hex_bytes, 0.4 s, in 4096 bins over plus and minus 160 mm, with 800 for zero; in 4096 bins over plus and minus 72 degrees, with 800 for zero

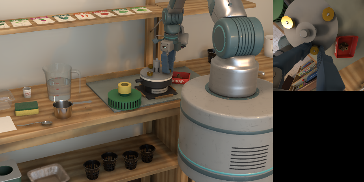R 161 751 1939, -1 100 1, 51 -1 86, 23. Base. Camera 867, 1 41 91, 100 -2 0

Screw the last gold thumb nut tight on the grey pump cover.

81880F8007F3802814A23800800800
